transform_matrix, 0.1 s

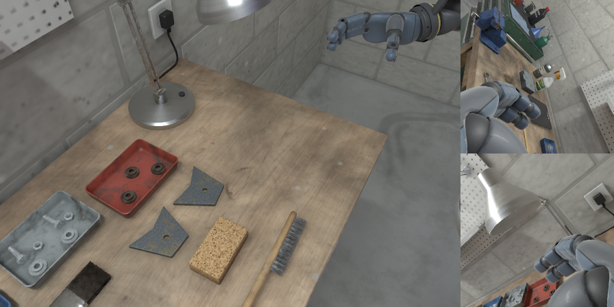R 172 -476 283, 77 62 -16, 61 -78 -11, 83, tips 17 -11 104, 26 92 107, 7 92 107. L 411 100 305, 53 -84 5, -81 -49 33, 83, tips 17 11 104, 26 -92 107, 7 -92 107. Camera 502 12 644, -13 -65 -75, -98 22 -2
right matrix: 0.192 0.613 0.767 0.172 0.013 -0.783 0.622 -0.476 0.981 -0.109 -0.158 0.283; gripper: 0.083; thumb: 0.017 -0.011 0.104; index: 0.026 0.092 0.107; middle: 0.007 0.092 0.107
left matrix: 0.257 -0.807 0.532 0.411 0.221 -0.487 -0.845 0.100 0.941 0.335 0.053 0.305; gripper: 0.083; thumb: 0.017 0.011 0.104; index: 0.026 -0.092 0.107; middle: 0.007 -0.092 0.107

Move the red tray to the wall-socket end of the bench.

right matrix: 0.190 0.612 0.767 0.172 0.014 -0.783 0.622 -0.477 0.982 -0.108 -0.157 0.261
left matrix: 0.255 -0.807 0.532 0.410 0.222 -0.487 -0.845 0.099 0.941 0.334 0.054 0.283
